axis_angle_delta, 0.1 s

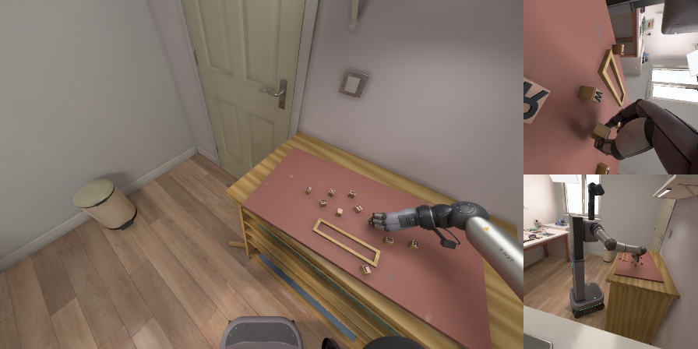R 415 -367 896, 60 18 -78, -30 96 0, 8, tips 12 24 105, 13 54 105, 6 36 59, -8 34 52. Base. Head 0 48. Camera 129 -3 1432, 67 0 -74, 0 -100 0

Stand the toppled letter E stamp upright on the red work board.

position: -0.1 0.0 -0.7; rotation: 0.16 -0.98 -0.12 0.3; gripper: 0.5; thumb: 0.0 0.3 0.0; index: 0.0 -0.2 0.0; middle: 0.0 0.0 0.1; ring: 0.0 0.0 0.1
base: 0.0 0.0 0.0
